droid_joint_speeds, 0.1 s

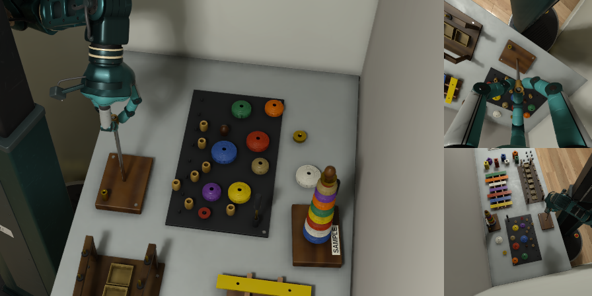R joints 95 -12 137 -35 -102 -132, 2 -220 230, 2 1 -100, 93 38 2, 12, tips 0 -14 152, 14 8 152, -11 6 152. Torso joints 830. Base. Camera -667 -820 1332, 52 28 -81, 49 -87 1

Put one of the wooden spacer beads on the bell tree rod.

[0.57, 0.14, -0.45, 0.69, 0.13, -0.21, 1.00, 0.000, 0.000, 0.000, 0.000, 0.000, 0.000, 0.000, 0.000, 0.000, 0.000, 0.000, 0.000, 0.00]
